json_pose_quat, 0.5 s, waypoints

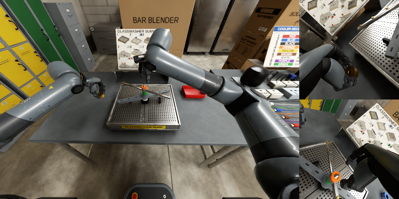R 600 24 256, 1 0 -100, 91 41 1, 26, tips 17 17 124, 26 75 125, 6 44 75, -13 40 67. L 567 290 166, 1 0 -100, -98 21 -1, 25, tips 17 -25 123, 25 -66 124, 6 -65 125, -14 -43 56. Base. Head 0 45. Camera 132 0 555, 71 0 -71, 0 -100 0
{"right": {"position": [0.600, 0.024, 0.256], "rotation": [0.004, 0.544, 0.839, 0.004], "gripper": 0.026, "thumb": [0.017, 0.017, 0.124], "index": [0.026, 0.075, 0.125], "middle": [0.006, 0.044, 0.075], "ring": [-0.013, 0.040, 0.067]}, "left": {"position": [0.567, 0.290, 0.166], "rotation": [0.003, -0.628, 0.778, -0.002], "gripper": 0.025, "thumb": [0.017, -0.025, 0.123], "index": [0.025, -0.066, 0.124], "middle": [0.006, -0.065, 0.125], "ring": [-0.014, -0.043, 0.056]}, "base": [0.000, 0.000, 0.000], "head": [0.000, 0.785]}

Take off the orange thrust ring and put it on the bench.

{"right": {"middle": [0.006, 0.044, 0.074], "ring": [-0.013, 0.040, 0.066]}, "left": {"position": [0.563, 0.336, 0.072], "rotation": [0.003, -0.633, 0.774, -0.002], "gripper": 0.010, "thumb": [0.020, -0.050, 0.115], "index": [0.024, -0.054, 0.121], "middle": [0.006, -0.052, 0.120], "ring": [-0.013, -0.043, 0.056]}, "head": [0.002, 0.784]}
